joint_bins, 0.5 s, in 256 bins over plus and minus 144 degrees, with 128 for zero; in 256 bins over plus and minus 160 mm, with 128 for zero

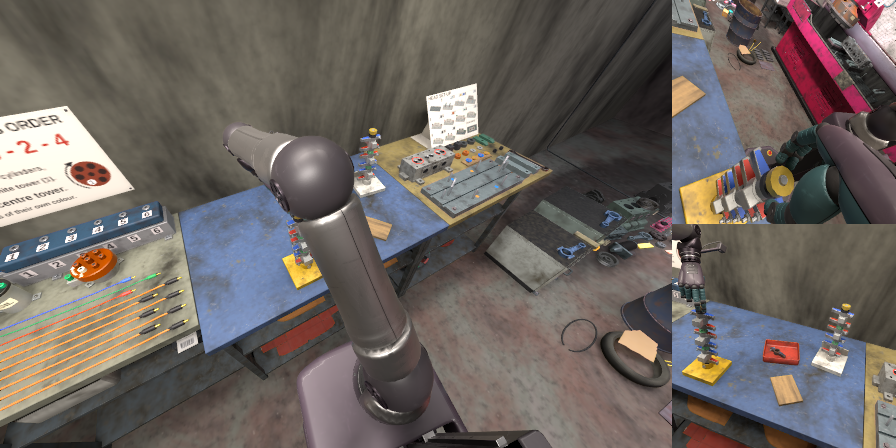R joints -22 35 -7 72 -16 104 147, 505 71 1148, 0 0 -100, -66 -75 0, 42, tips 15 18 124, 24 75 125, 7 75 125, -10 41 64, -22 40 58. Torso joints 754. Base. Head -19 48. Camera 17 128 1638, 63 -22 -75, -33 -94 0

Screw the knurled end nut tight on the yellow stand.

126 123 130 136 120 119 116 78 128 133 128 128 123 128 128 122 128 128 127 129 129 127 129 128 128 128 128 128 128
